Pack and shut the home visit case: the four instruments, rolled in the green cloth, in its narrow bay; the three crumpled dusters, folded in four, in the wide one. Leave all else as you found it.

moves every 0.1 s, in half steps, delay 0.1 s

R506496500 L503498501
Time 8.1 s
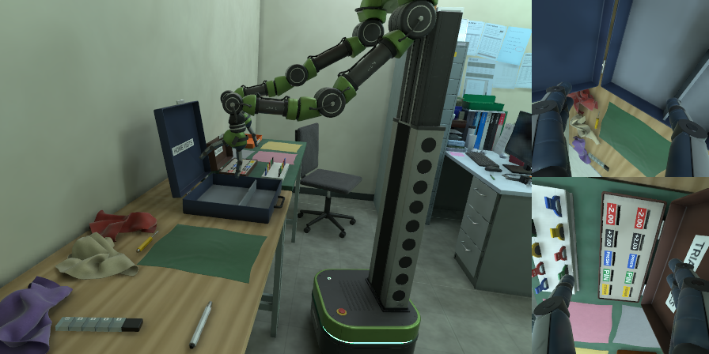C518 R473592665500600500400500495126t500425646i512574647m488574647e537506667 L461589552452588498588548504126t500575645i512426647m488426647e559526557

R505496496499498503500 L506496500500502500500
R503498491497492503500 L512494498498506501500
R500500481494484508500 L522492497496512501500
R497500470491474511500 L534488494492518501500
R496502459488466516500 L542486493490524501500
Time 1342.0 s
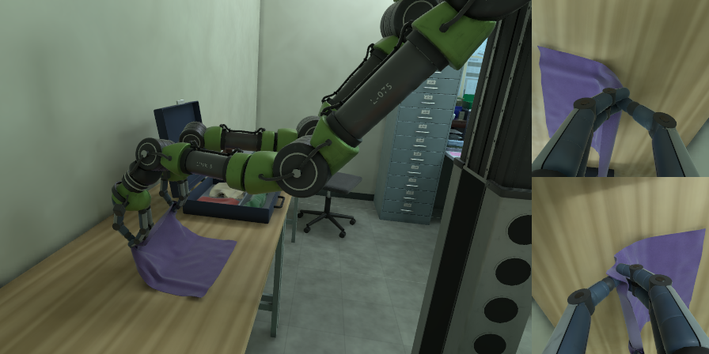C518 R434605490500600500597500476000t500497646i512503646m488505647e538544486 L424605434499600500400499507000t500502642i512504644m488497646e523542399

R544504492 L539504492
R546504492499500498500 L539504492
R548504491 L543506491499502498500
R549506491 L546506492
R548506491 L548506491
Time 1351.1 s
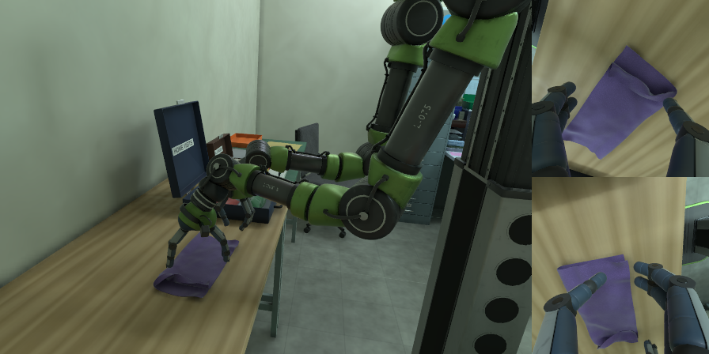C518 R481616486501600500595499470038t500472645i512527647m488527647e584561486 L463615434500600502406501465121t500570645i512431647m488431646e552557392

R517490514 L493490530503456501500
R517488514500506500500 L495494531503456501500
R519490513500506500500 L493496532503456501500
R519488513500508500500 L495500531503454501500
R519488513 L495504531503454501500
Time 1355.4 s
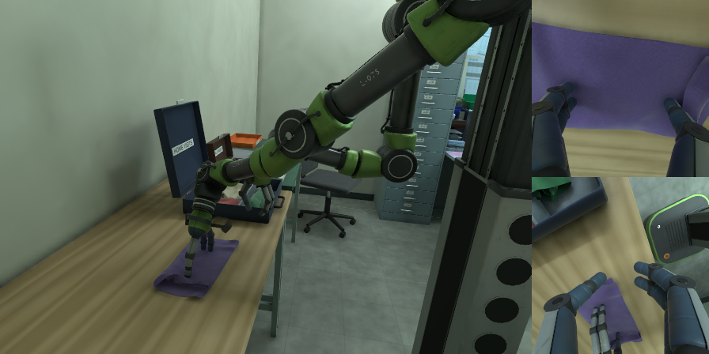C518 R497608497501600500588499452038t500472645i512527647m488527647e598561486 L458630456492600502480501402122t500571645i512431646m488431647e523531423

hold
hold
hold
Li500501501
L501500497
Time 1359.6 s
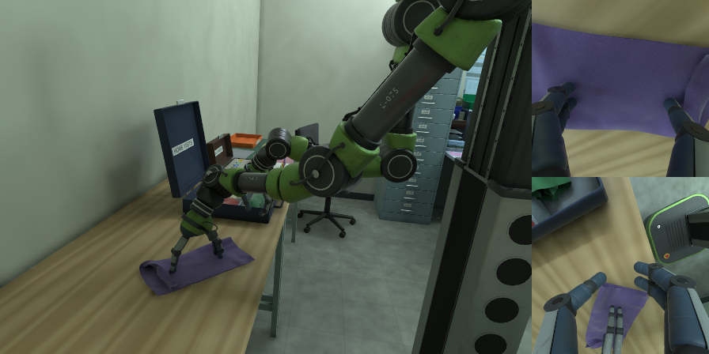C518 R497608498501600500588499452038t500472645i512527647m488527647e597561486 L457630454497600504420501440122t500571645i512431647m488431647e536547410

L503504495499530498500
L503504495499528498500
L503504495499528498500t500498500
L501504496500528500500
L501504496500528500500
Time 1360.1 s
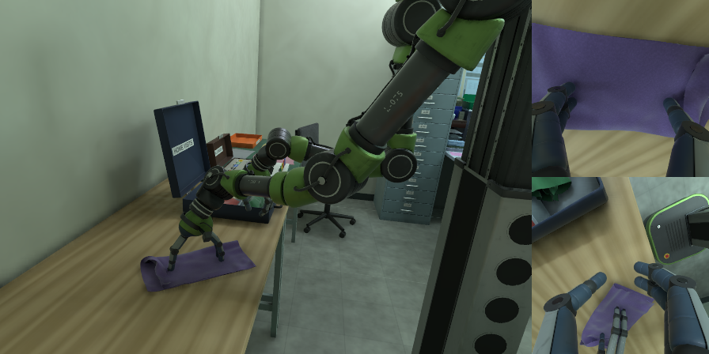C518 R497608497501600500588499452038t500472645i512527647m488527647e597561486 L457630454499600504411501454122t500570646i512431647m488431647e538549407

L501504496500528500500
L502504493499528498500
L503504495499528498500
L502504493499530498500
L501504496500530500500
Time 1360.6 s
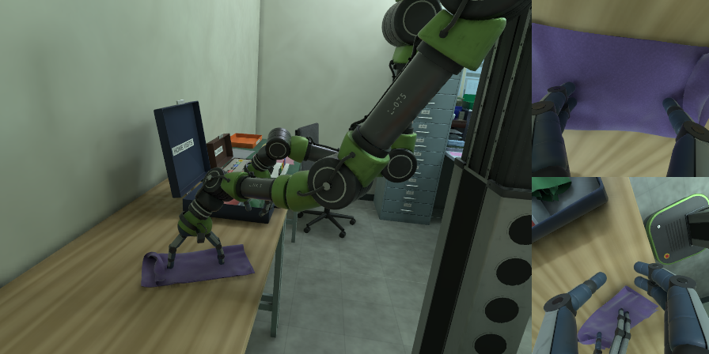C518 R497608497501600500588499452038t500472645i512527647m488527647e597561486 L457630453500600504404501472121t500570645i512431647m488431647e540550405

L501504496500530500500t500499501
L501504496500528500500
L503504495499528498500
L503504495499528498500
L501504496499528498500
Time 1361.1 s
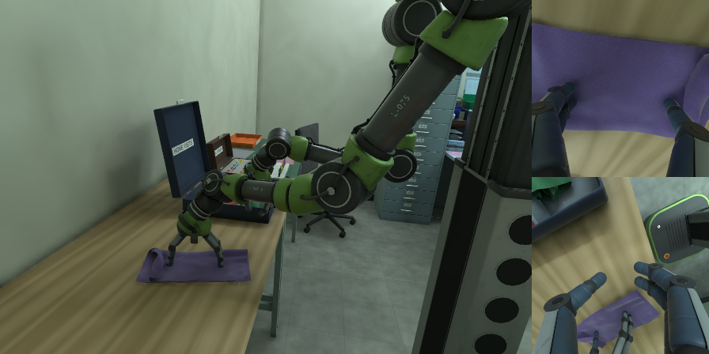C518 R497608497501600500588499452038t500472645i512527647m488527647e597561486 L457630453500600503400501493122t500570645i512431647m488431647e541552402

L501504496497528499500
L501504497499526498500
L503504497499524498500
L503504497500520500500i500501500
L503504497500514500500
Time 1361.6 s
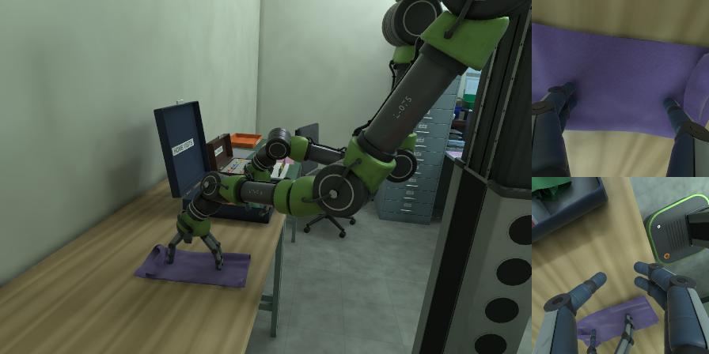C518 R497608497501600500588499452038t500472645i512527647m488527647e597561486 L457630452501600502400501509122t500570645i512432647m488431647e542552401

hold
L503504497499504498500
Li500500501
hold
hold
R501500496 L503500497
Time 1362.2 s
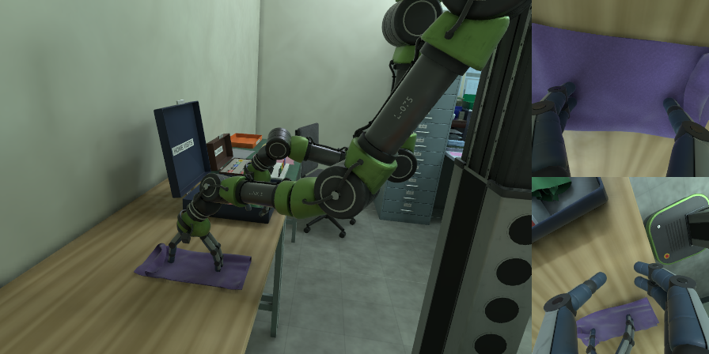C518 R497608497501600500588499452038t500472645i512527647m488527647e597561486 L457630452501600502401501515122t500570646i512431647m488431647e542552401

R499500492500498500500 L503496497
R499500484500494500500 L503488497i500500499
R497500476498492501500 L503478497502502499500
R494502468498490501500 L505468494504502499500
R495502464496488501500 L506464492t500501500
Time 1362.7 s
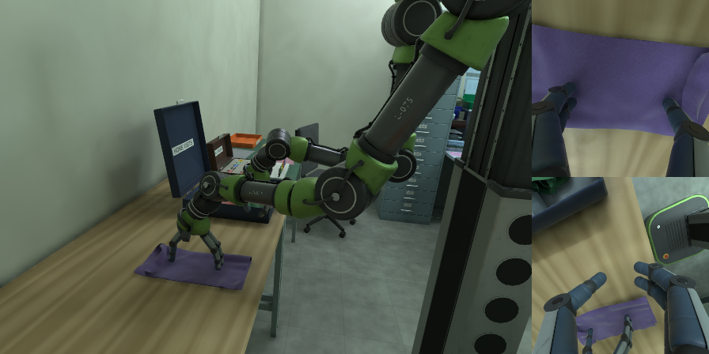C518 R496608495501600500589499454038t500472645i512527647m488527647e597561486 L457628452501600502401501516120t500569646i512432647m488431647e543553400

R495502470 L506472492
hold
hold
hold
hold
R496502482500496500500 L510490491502500499500t500497499i500505500m500504500
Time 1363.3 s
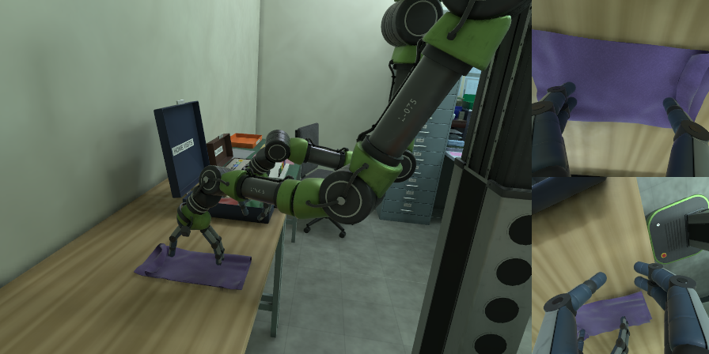C518 R495609491501600498591498458038t500472645i512527647m488527647e597561487 L457624451502600503401501516122t500570646i512431646m488431647e544554398

R493506464498490501500 L519484481t500489499i500513500m500512500
R487510447496486501500 L530480469504500499500t500489500m500512500
R486512442496484501500 L538482463t500488500i500512500m500511500
R484514438496484499500 L543482457503498497500t500488500i500512500m500511500
R484516436494484500500 L545484456503498497500t500488500i500513500m500512500
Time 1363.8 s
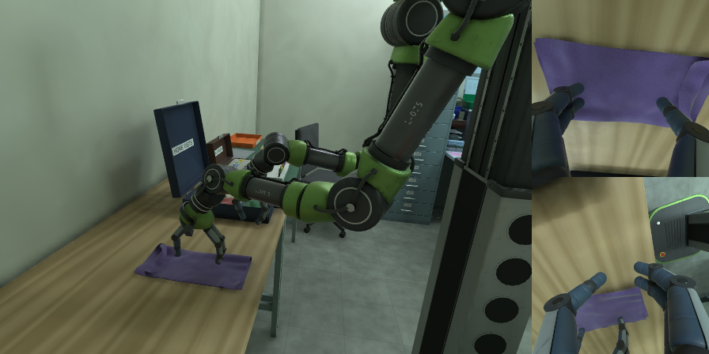C518 R493610484501600497593498464038t500472645i512527647m488527647e595561487 L461622447502600505401501516098t500559646i512444646m488443647e549556395

R482516436494484500500 L542486455503498497500t500488500i500512500m500512500
R483516438494484500500 L543488457t500488500i500512500m500512500
R484516442496486499500 L542490461504500499500t500488500i500512500m500512500
R485518446496488499500 L542494468t500488500i500512500m500512500
R486522450496490501500 L538502475t500488500i500511500m500512500
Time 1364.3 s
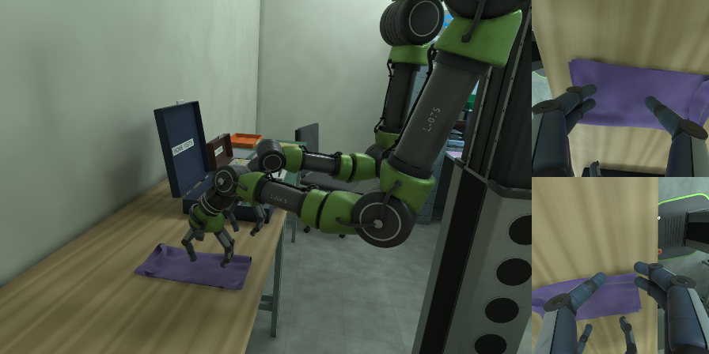C518 R489614471502600494597496476038t500472645i512527647m488527647e589561486 L470619438504600507401503515060t500540646i512463646m488461647e561560386

R486524456498490501500 L536508482t500497500i500502500m500503500
R489526459498490501500 L534512487499500498500t500486497i500510498m500511498
R488526462498492501500 L532512490t500498500i500501500m500501500
R489524466498492501500 L531512490t500487497i500510498m500510498
R490522469 L527510493t500502501i500500501m500501501
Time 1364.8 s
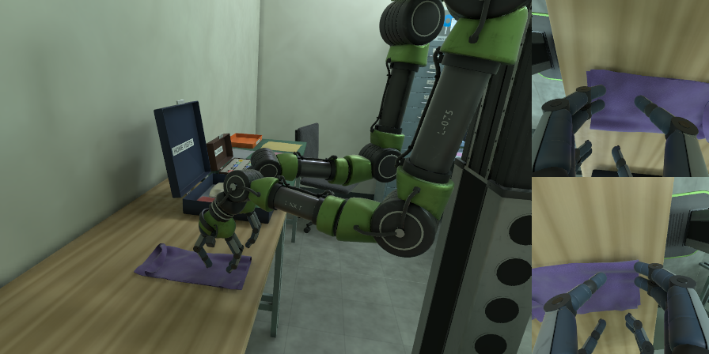C518 R486619462503600492598496482038t500472645i512527647m488527647e585561485 L477621435504600508401503515037t500527645i512473646m488472646e566561383

R493516477498496501500 L522508495
R496512482 L516506497i500497501m500498501
R499506490500498500500
hold
hold
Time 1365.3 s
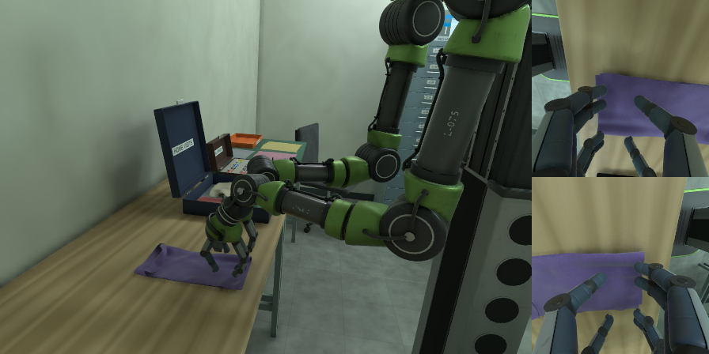C518 R485622458503600492599496485038t500472645i512527647m488527647e583561484 L480622434504600507401503515037t500528645i512473646m488473647e569561381

hold
R502502499 L502500499
R502504499 L502504499
R502508499 L502508499
R502512499 L502514499
R504518499499500503500 L503518501
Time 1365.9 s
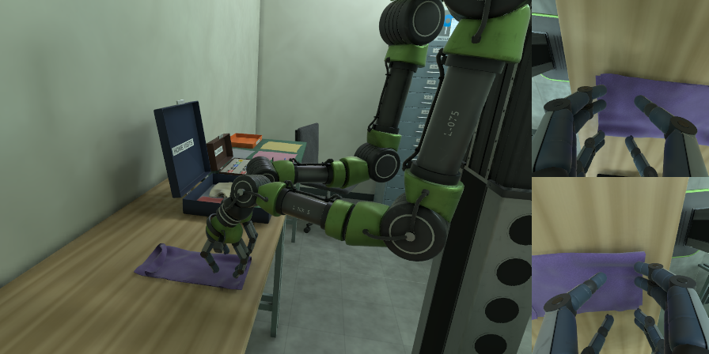C518 R485623458503600492599496485038t500472645i512527647m488527647e583561484 L481623434505600507401503515038t500528645i512473646m488473647e569561381

R504520499 L503520501
R504522499 L503520501
R504518499 L503518501
R502514499 L502514499
R502508499 L502510499
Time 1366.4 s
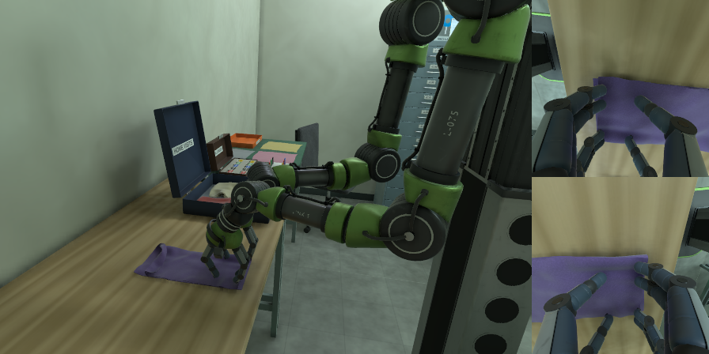C518 R485627458502600492599497485038t500472645i512527647m488527647e584561484 L481627434505600507401503515038t500528645i512473646m488473647e568561382

hold
R503502501
hold
hold
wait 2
R502502499 L503502501
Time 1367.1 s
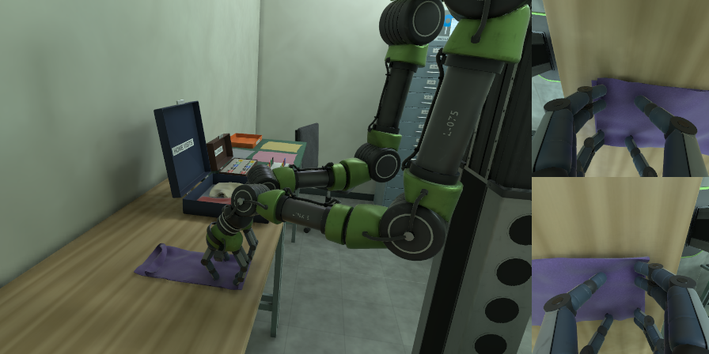C518 R485628458502600491599497485038t500472645i512527647m488527647e584561484 L481628434505600507401503515038t500528645i512473646m488473647e568561382

R502504499 L503504501
R502506499 L503506501
L502506499
R501506497 L502508499
L502508499
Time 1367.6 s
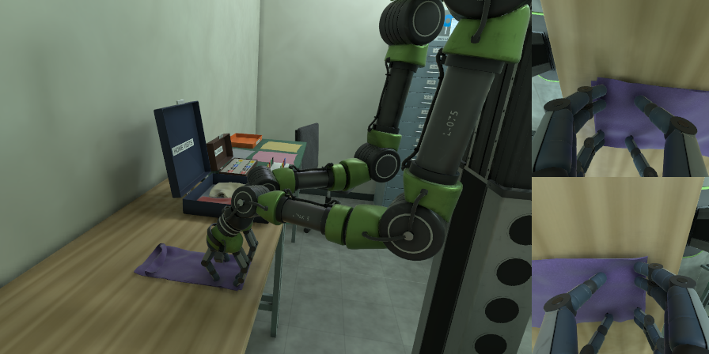C518 R485629458502600492599497485038t500472645i512527647m488527647e583561484 L481629434505600507401503515038t500528645i512473646m488473647e568561382

L503508501
R502504499 L503510501
Ri500501500 L502508499
L502506499
Ri500502500
L504504499t500501501
R503504501 Li500501501
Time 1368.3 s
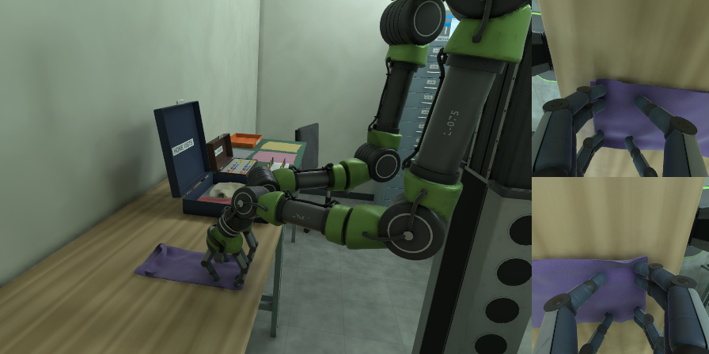C518 R485630457502600492599497485037t500472645i512527646m488527647e583561484 L481630434504600507401503515037t500527645i512472646m488473647e568561382

Rt500499501i500501501
Ri500501501
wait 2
Rt500504500i500497501m500495500 Lt500496500i500505500m500504500
Rt500505500i500496500 Lt500495500m500505500
Rt500505500i500495500m500494500 Lt500495500i500505500m500505500
Rt500505500i500495500m500494500 Lt500495500i500505500m500505500
Rt500505500i500495500m500494500 Lt500495500i500505500m500505500
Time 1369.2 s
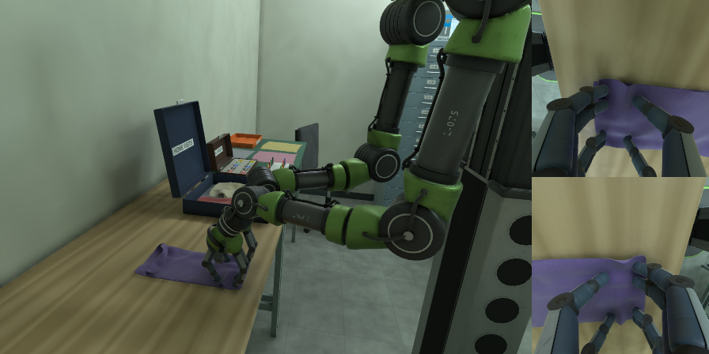C518 R485629457502600492599497485030t500476646i512525647m488522647e583561484 L481630434504600507401503515030t500524646i512476647m488477647e568561382

Rt500505500i500495500m500494500 Lt500495500i500505500m500505500
Rt500505500i500495500m500494500 Lt500495500i500505500m500505500
R502506499t500505500i500495500m500494500 Lt500495500i500504500m500505500
Rt500505500i500495500m500494500 Lt500495500i500504500m500505500
Rt500505500i500496500m500494499 Lt500495500i500504500m500505500
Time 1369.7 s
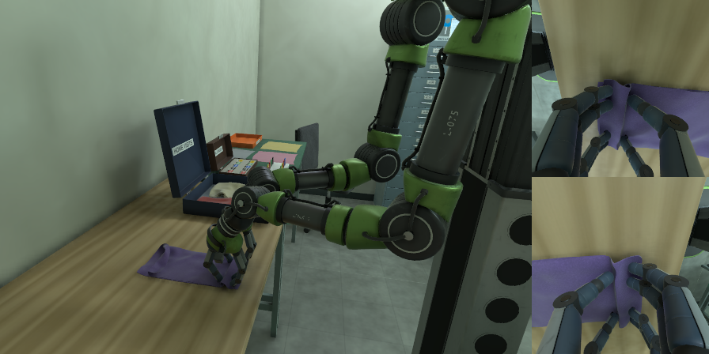C518 R485630457502600492599497485015t500483645i512518646m488514647e583561484 L481630434504600507401503515016t500517645i512482646m488484647e568561382

R504504501t500505500i500496500m500494499 Lt500495500i500504501m500506500
Rt500505500i500496500m500494499 Lt500495500i500504501m500506500
Rt500505500m500494500 Lt500495500i500504500m500506499
Rt500500499i500496500 L502506499t500495500i500505500m500508499
R503506501t500499500i500496501m500492499 Lt500499500i500506500m500508499
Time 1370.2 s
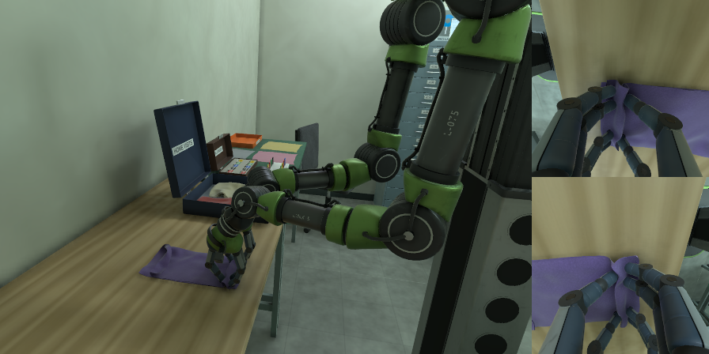C518 R485629457502600491599497485008t500488646i512514646m488511648e583561484 L481629434504600507401503515008t500513646i512486647m488488648e568561382

Ri500496500m500497498 Li500501500m500507499
Ri500495500 L502504499i500499500m500507499
Ri500495500 Lt500498499i500502499m500503498
R500504500i500495500 Lt500486494i500510497m500511495
Ri500495500 L502506499t500476487i500519492m500519490
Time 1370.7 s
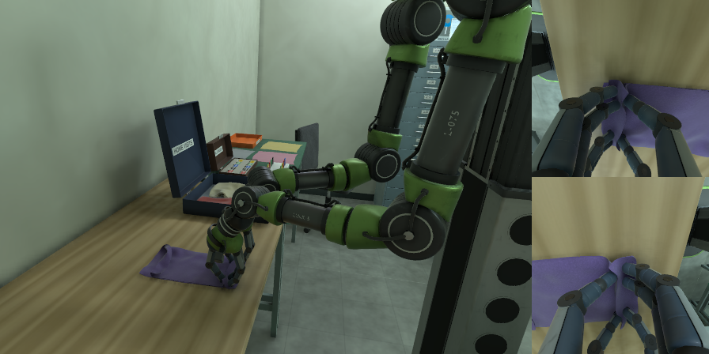C518 R485629457502600491599497485006t500486646i512510647m488508647e583561484 L481629434504600507401503515004t500512646i512488646m488494648e568561382

Rt500507497i500496498m500495498 Lt500470481i500524488m500525485
Rt500519491i500487494m500486494
Rt500528484i500480489m500478489 Lm500525486
R503504501t500529482i500478488m500477488
hold
R503504501
hold
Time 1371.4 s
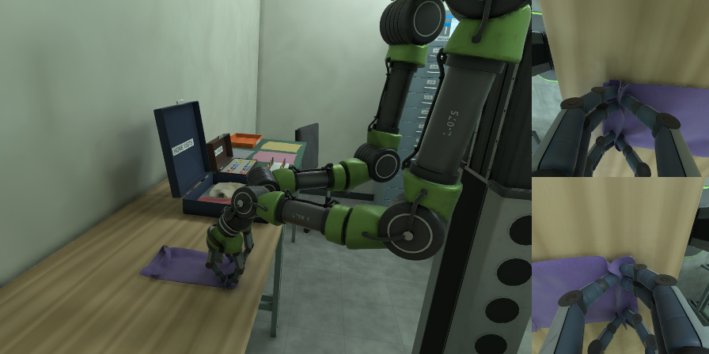C518 R485630457502600491599497485000t500489644i512507645m488506646e583561484 L481630434505600508401503516000t500509644i512490646m488494647e568561382

R503506501
hold
hold
R503504501
hold
hold
hold
R503506501
hold
hold
R503504501
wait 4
R501502502 L502502499
R501500502 L502498499
R499494503 L499492498
R499486503 L497486499
R496478501501500502500 L496478499t500472483
R496472501 L496474499501498502500
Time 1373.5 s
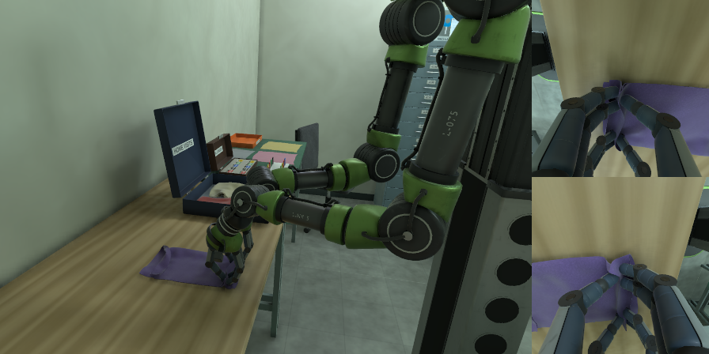C518 R484629457502600491599497485000t500489644i512507645m488506646e583561484 L480629434505600508401503516000t500508644i512490646m488494647e568561382

R494470502 L496470499
R494468502503500501500 L496468499
R494468500 L494468500499500503500
R494468500 L494468500
R494472502 L494472502
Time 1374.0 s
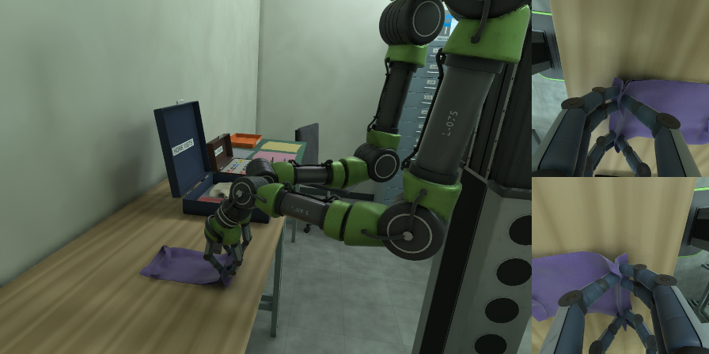C518 R483623457501600492599498485000t500489644i512507645m488506646e582561483 L479622435504600508401502515000t500508644i512491646m488494647e568561382

R496474501t500528483 L496474501
R498480501 L496480501
R498486501m500477487 L498486501
R500492500
hold
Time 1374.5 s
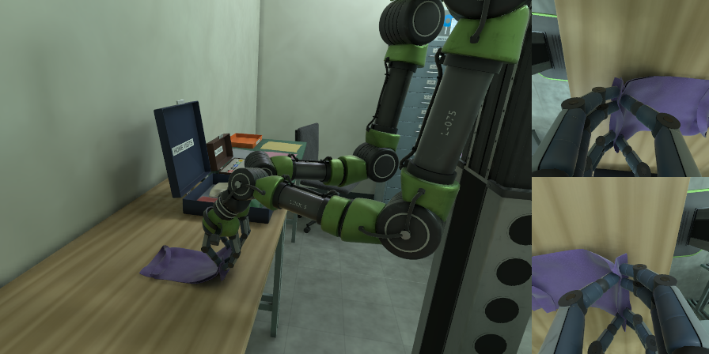C518 R482619458501600493599498485000t500489644i512507645m488506646e582561483 L478618435503600507401502515000t500508644i512491646m488494647e567561382

hold
R502498499
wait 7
R503492501501500502500 L502492499501500502500
R503484501 L502484499
R503470501499500504500 L502468499
R502454499 L502454499501500504500
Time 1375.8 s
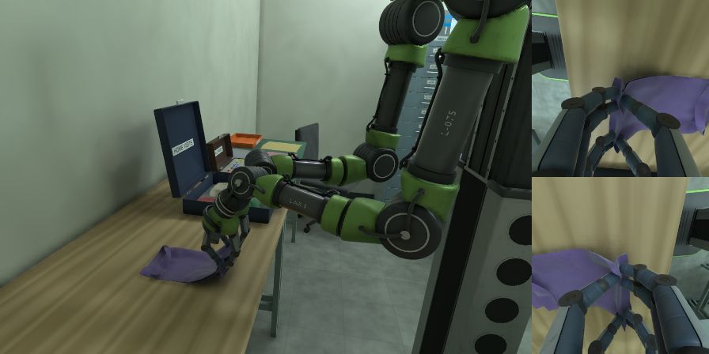C518 R482617458501600493599498485000t500489644i512507645m488506646e582561483 L478617435503600508401501515000t500508644i512491645m488494647e567561382

R502440499499500504500 L502440499
R502430499502500506500 L504430499500500506500
R502424499502500506500 L502424499500500506500
R502422499502500506500 L502420499500500506500
R502420499502500506500 L502420499500500506500
